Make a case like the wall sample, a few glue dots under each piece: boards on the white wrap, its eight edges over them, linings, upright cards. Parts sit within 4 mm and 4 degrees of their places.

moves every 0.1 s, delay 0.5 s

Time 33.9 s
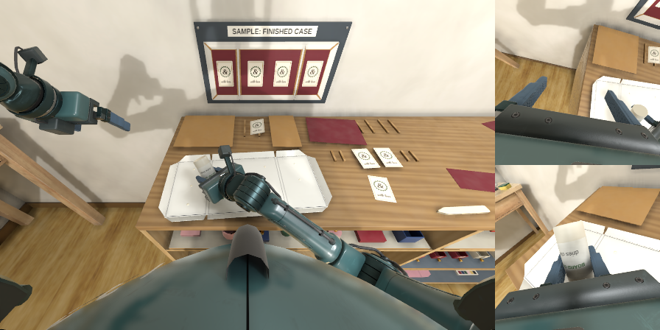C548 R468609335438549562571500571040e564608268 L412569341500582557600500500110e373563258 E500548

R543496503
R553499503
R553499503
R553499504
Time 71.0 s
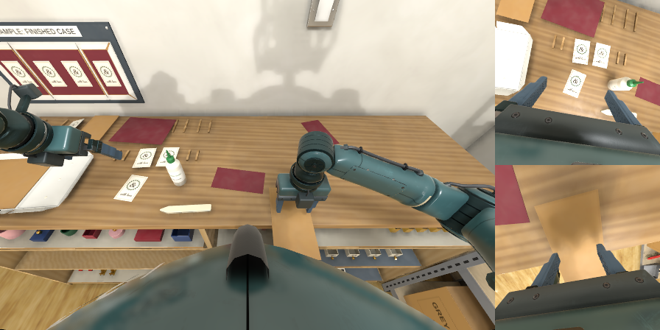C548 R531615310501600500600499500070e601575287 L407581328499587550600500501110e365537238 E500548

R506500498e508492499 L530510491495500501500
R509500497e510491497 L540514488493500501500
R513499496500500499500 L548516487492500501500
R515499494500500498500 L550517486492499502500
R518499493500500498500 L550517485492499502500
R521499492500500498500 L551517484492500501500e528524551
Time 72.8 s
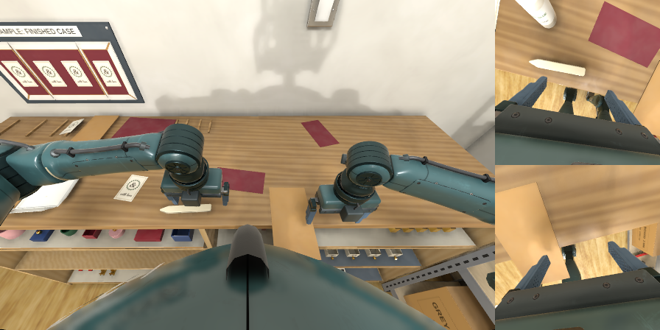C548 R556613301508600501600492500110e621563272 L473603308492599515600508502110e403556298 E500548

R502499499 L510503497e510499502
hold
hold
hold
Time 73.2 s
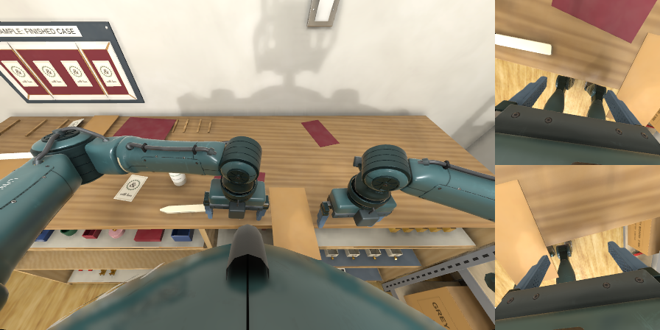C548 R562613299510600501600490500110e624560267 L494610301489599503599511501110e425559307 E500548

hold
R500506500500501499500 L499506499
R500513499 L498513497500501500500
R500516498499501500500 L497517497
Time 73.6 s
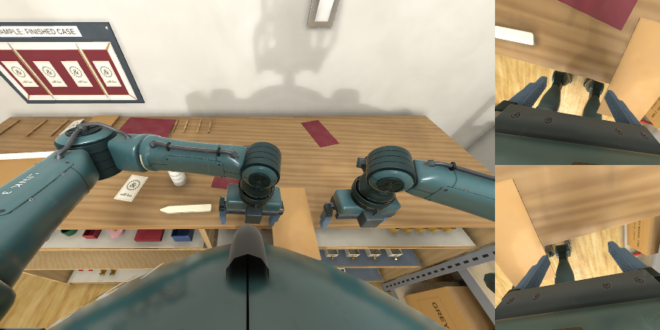C548 R563613299510600501600490500110e625560265 L500612299489599500599511500110e431558308 E500548

R500517499 L498517497
R500515500 L499515499
R500512500 L499513499
R500506499 L500508500
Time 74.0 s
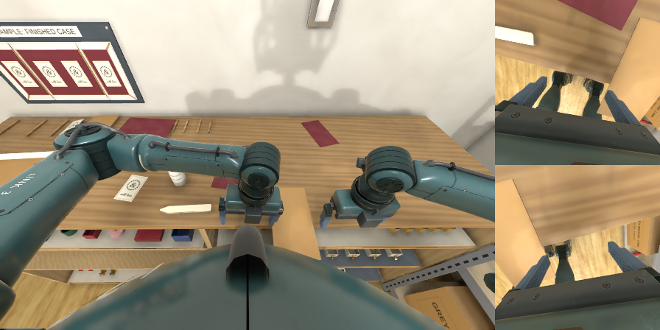C548 R563614299511599501599489500110e625560266 L499613299489599500599511500110e431558308 E500548

R500502500
R497500500 L503500500
R494500500 L506499500
R493500500 L507499500
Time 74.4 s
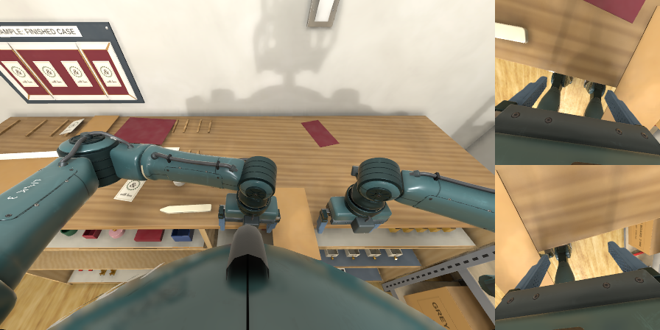C548 R563621298511599500599489499110e624563265 L498620298489599500599511500110e430563307 E500548

R494500500 L506500500
hold
hold
hold
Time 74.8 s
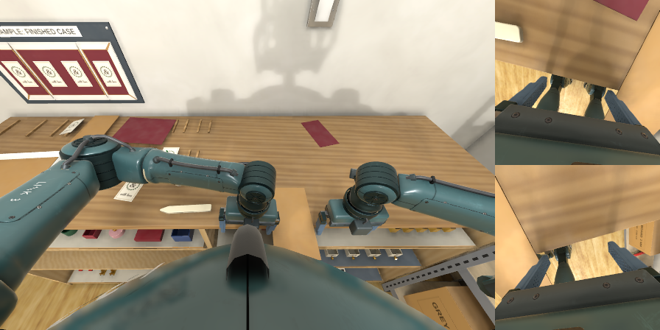C548 R562622298511599500599489499110e624563265 L499622298489599500599511499110e430563307 E500548

R497495500 L503495500
R497488500 L503487500
R497476500 L504475499
R497465500 L504465499
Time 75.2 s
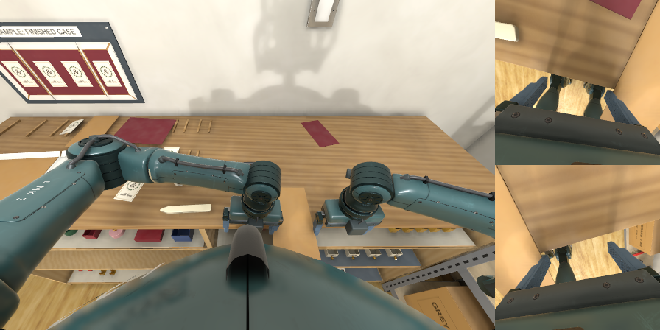C548 R561622298511599500599489499109e623565267 L501622298489599500599511499108e432563307 E500548

R496457499 L504456499e502470508
R496452499e501481511 L504451499e501459509
R496450499e501473513 L503449500499500498500e500454507
R495451501e501466514 L502450501e499456504
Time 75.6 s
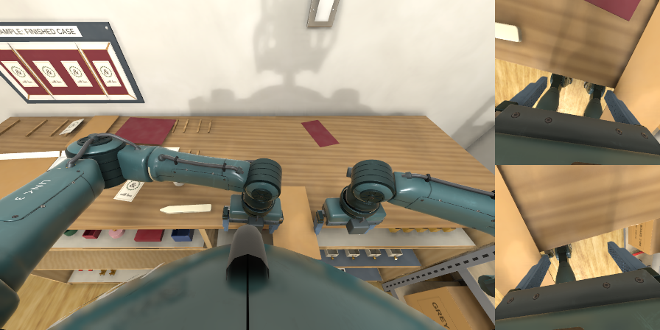C548 R561619298512599500599488499109e623563267 L501618298488599500599512499109e433561308 E500548

R491453506e496464518 L498452506500500498500e492456500
R485457514e490465524 L491456512e485460497
R476468524500499502500e482468530 L483468521500498498500e477473494
R469480534500497502500 L476480529500497498500
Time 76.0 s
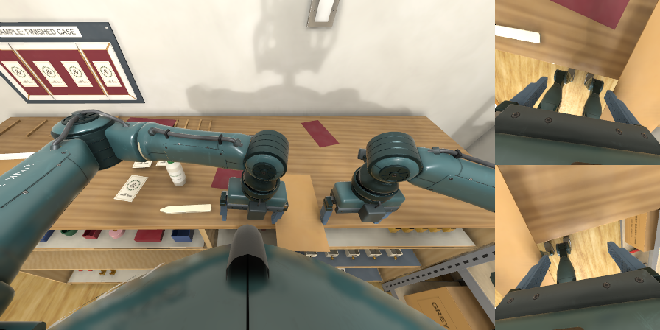C548 R561603298512599500599488499108e623558270 L501602298488599501599512499108e433550310 E500548

R466490539500497502500e471471532 L472490533500497498500
R465496540500497502500e469473530 L471496534500497498500
R465497540 L471499534
R465499539501498502500 L471500534500498499500
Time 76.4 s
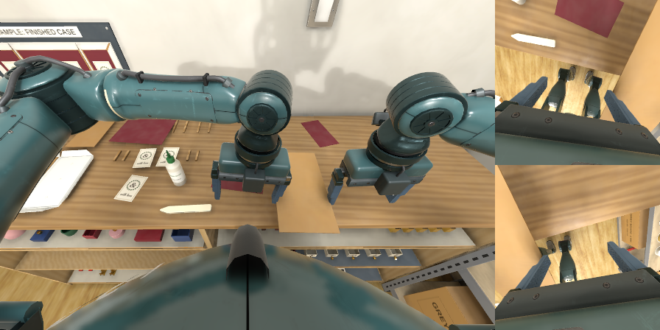C548 R558583301512599500599488499108e621543278 L498582301488599501599512499108e430532311 E500548

R467500537501497502500 L473500532500497499500
R471500532 L476499527
R478499522501498502500 L484499519
R486499514 L491500512500499499500
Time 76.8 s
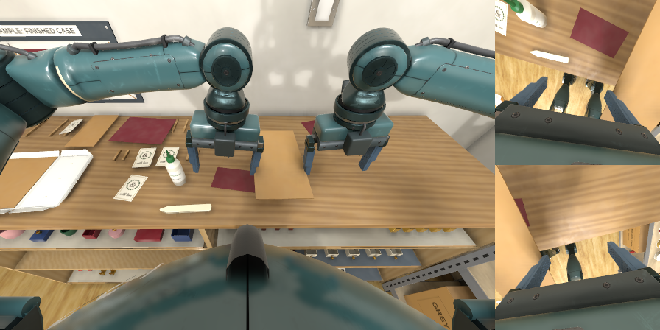C548 R546578317512599500599488503108e610532292 L486577314489599500599511503108e417529307 E500548

R492499507 L497500506
hold
hold
R497500500500500501500
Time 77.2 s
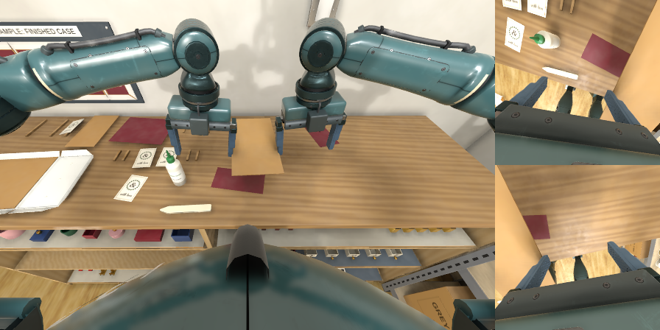C548 R533578332512599500599488506109e596532302 L473577327489599499599511506109e409530304 E500548

hold
hold
hold
B500501500
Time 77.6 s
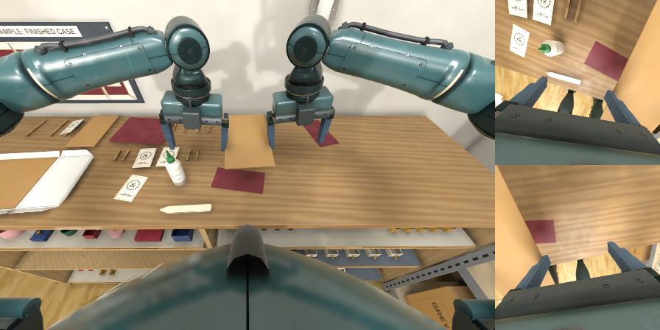C548 R530578336511599501599489507109e592532304 L470577331488599499599512507109e407531303 E500548

B500503500
B500506500
B500508500
B500510500
B500512500
B500514500
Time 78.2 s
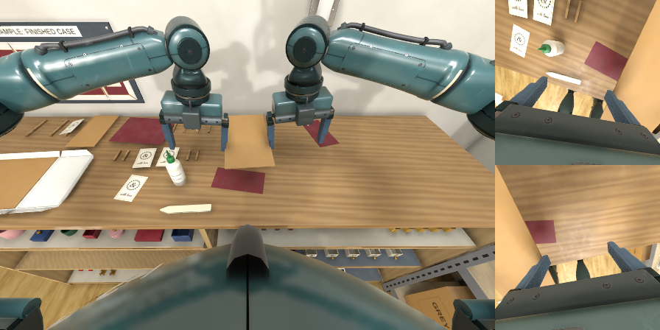C548 R530578336512599501599488507109e591532304 L470577331488599499599512507109e407531303 E500548

B500516500
B500518500
B500521500
B500523500
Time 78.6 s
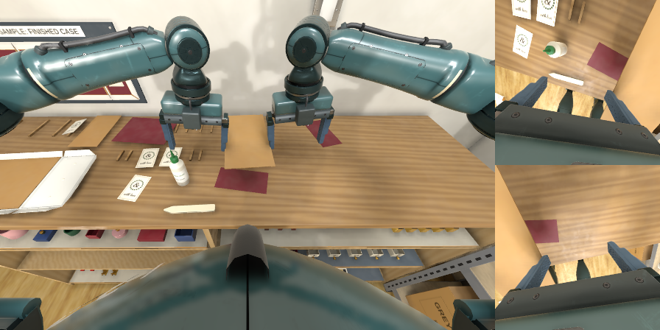C548 R530578336512599501599488507109e591532304 L470577331488599499599512507109e406531303 E500548

B500524500
B501525500
B501528500
B500529500
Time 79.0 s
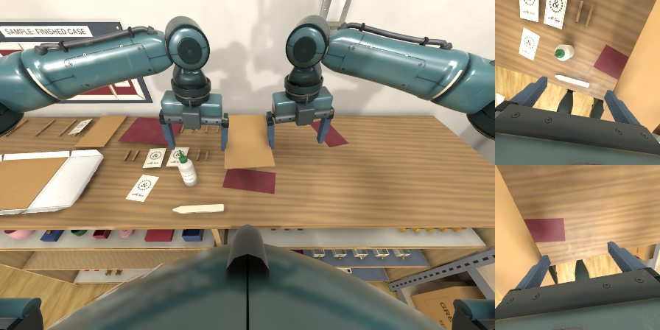C548 R530578336512599501599488507109e592532304 L470577331488599499599512507109e407531303 E500548

B500531500
B500532500
B500534500
B500535500
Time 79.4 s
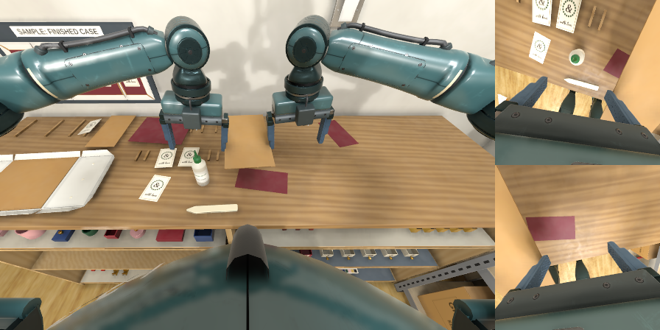C548 R530578336512599501599488507109e590532304 L470577331488599499599512507109e406531303 E500548

B500536500
B500536500
B501537500
B501539500
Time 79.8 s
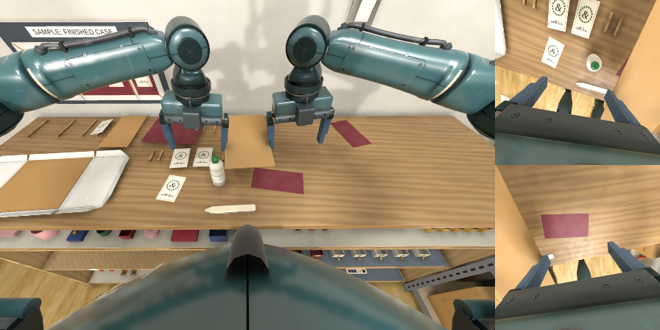C548 R530578336512599501599488507109e592532304 L470577331488599499599512507109e407531303 E500548

B500539500
B500540500
B500540499
B500540499
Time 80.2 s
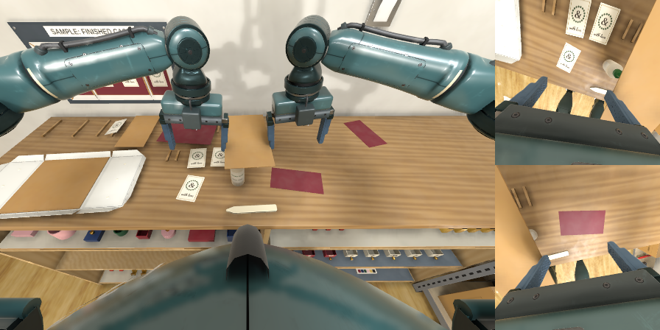C548 R530578336512599501599488507109e590532304 L470577331488599499599512507109e405531303 E500548

B500540500
B500541500
B501540500
B501540500
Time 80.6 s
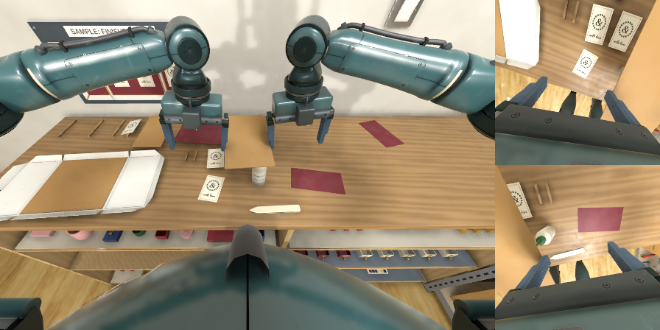C548 R530578336512599501599488507109e592532304 L470577331488599499599512507109e407531303 E500548

B500540500
B500540500
B500538500
B500537500
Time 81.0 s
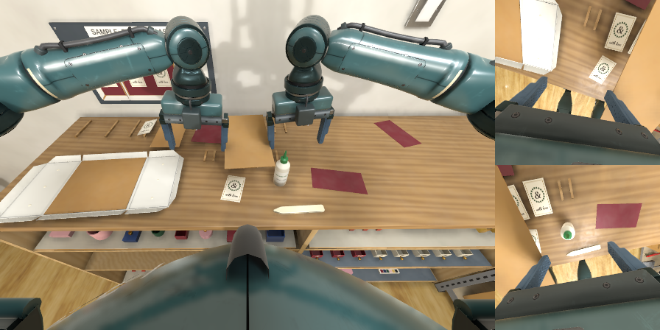C548 R530578336512599501599488507109e592532304 L470577331488599499599512507109e407531303 E500548

B500537500
B500536500
B500535500
B500534500
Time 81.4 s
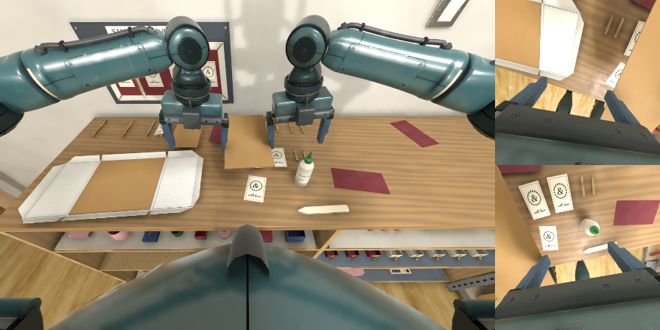C548 R530578336512599501599488507109e590532304 L470577331488599499599512507109e405531303 E500548

B501533500
B501531500
B500529500
B500528500
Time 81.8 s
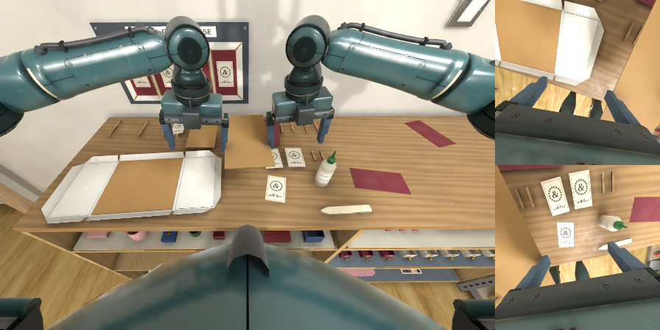C548 R530578336512599501599488507109e592532304 L470577331488599499599512507109e407531303 E500548

B500526500
B500524500
B500523500
B500521500
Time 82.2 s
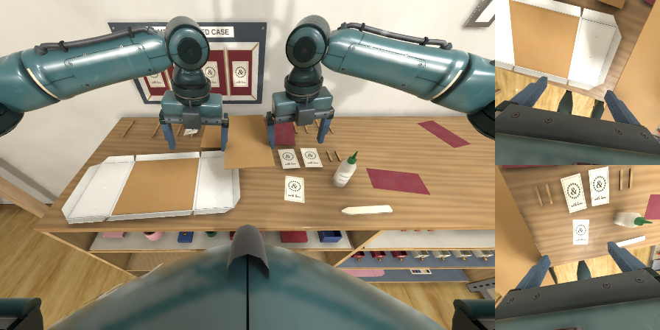C548 R530578336512599501599488507109e590532304 L470577331488599499599512507109e406531303 E500548

B500518500
B500516500
B500515500
B500513500
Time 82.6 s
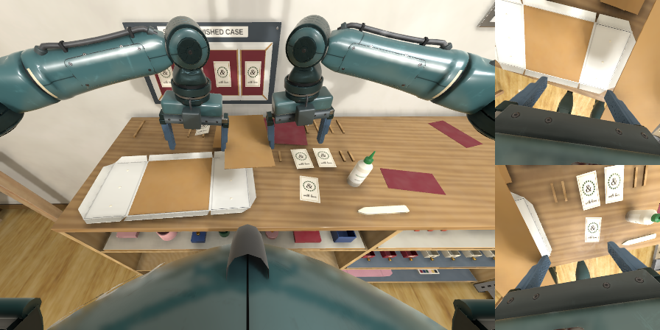C548 R530578336512599501599488507109e591532304 L470577331488599499599512507109e406531303 E500548

B500510500
B500508500
B500506500
B500504500
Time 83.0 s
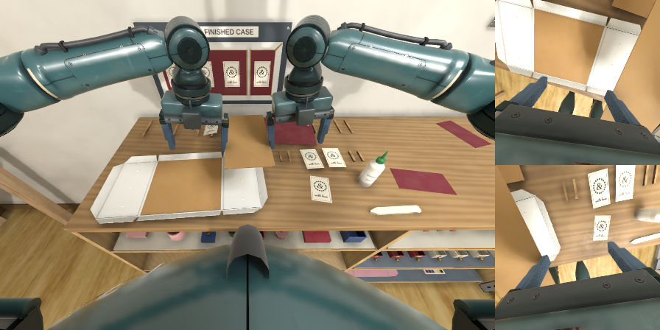C548 R530578336512599501599488507109e591532304 L470577331488599499599512507109e406531303 E500548

hold
hold
hold
hold
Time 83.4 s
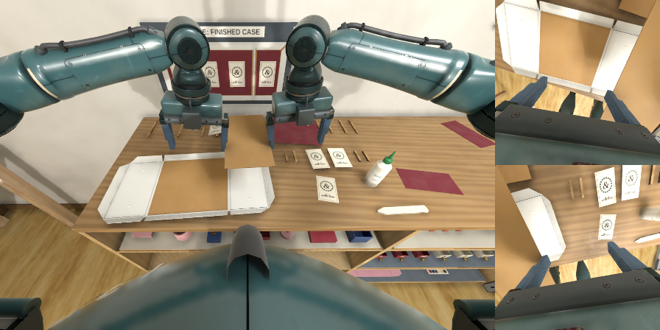C548 R530578336512599501599488507109e592532304 L470577331488599499599512507109e407531303 E500548

hold
R497503499 L503504500
R498509499 L504510500
R498519500 L504519500
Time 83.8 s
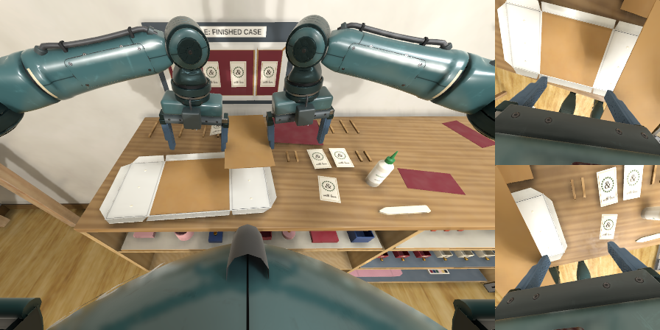C548 R530578336512599501599488507109e592532304 L470577331488599499599512507109e407531303 E500548

R499528500 L504528499
R499537500 L504537499
R499542500 L505542500501500499500
R499544500 L505543500
R499543500 L505543499
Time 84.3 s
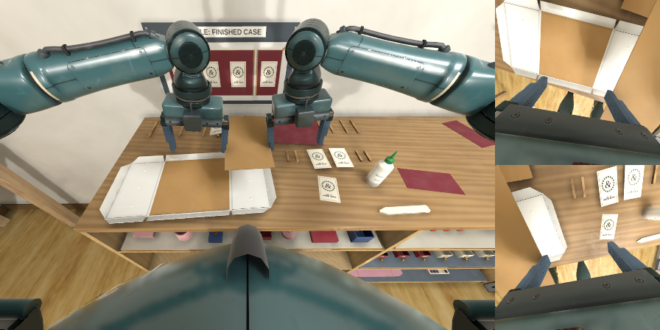C548 R530580336512599501599488507109e592533304 L470579331488599499599512507109e407532303 E500548

R499539500e500516499 L504539499e504516500
R499532500e499512499 L504533499
R498523500 L504523499
R498514500 L504514499
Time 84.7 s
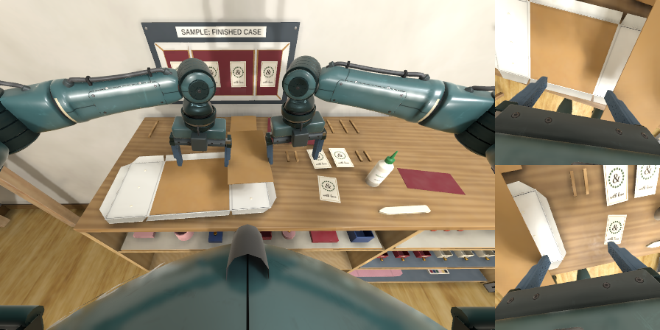C548 R531595336512599501599488507109e593540304 L471594330488599499599512508109e407539303 E500548

R498506500 L503506500
hold
R497500500
hold
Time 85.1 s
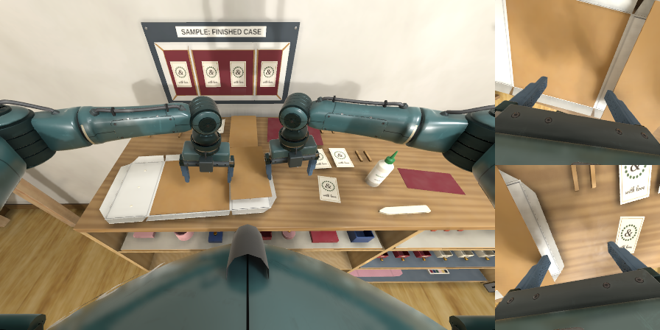C548 R531611335512599501599488507109e593547303 L471611330488599499599512508109e408546303 E500548

hold
R497504500502500501500 L502503500501501499500
R496508499 L502507500502501499500
R496510499502500501500 L502510499502501499500
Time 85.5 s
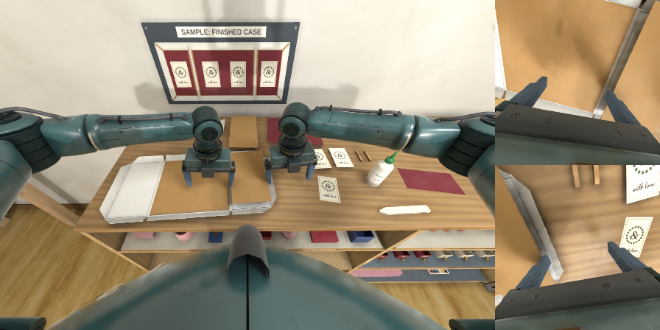C548 R532615335512599501599488507109e593549303 L472614330489599499599511508109e409548303 E500548

R497510499 L502510500
R497509499 L502509500
R497508500 L502507500
L503504500
L503502500
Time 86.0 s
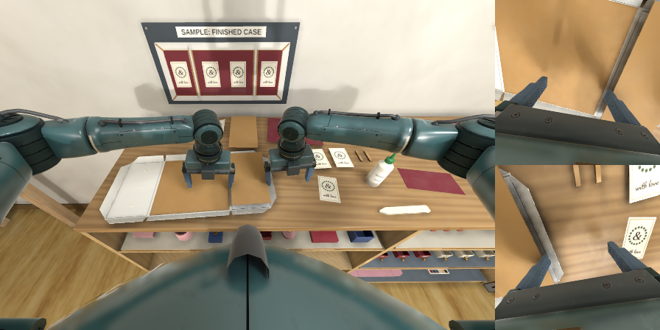C548 R531618335512599503599488507109e593550303 L471616330488599501599511508109e409549303 E500548

hold
hold
R499500500 L501500499
R501500500 L499499499
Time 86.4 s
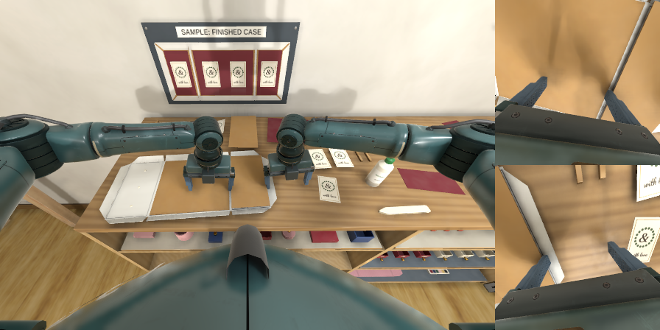C548 R531621335512599503599488507109e592552303 L471620330488599502599511507109e409551303 E500548

R503499500 L497499499
R505497501 L496497500
R505491501 L496492500
R503484500 L498484500
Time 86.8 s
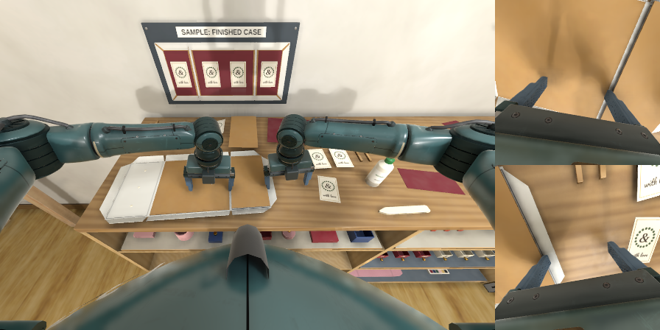C548 R531621335512599504599488507109e592552303 L471620330489599502599511507109e409551303 E500548

R502473500 L498473499
R502466499 L497465499
R502470500e504483500 L498470499
R501480499 L499480500
